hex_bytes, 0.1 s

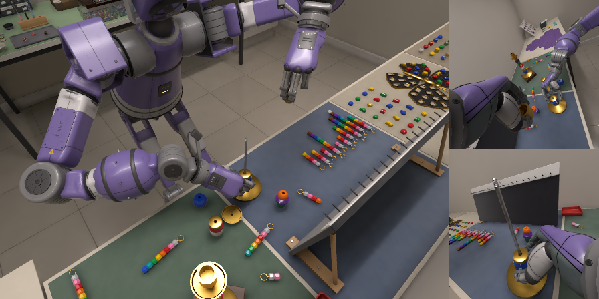R 35 617 455, 46 71 53, 75 0 -66, 23, tips 15 20 124, 15 73 125, 6 43 74, -10 40 66. L 144 380 532, 0 100 0, 36 0 93, 22, tips 15 -28 124, 24 -65 125, 6 -65 125, -11 -43 56. Base. Camera 666, -2 74 68, 100 3 0

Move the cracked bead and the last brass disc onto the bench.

800800800800800800EC4800800800800800800800800800800800800800800800800800800EE4800800800800800800800800800800800800800800800
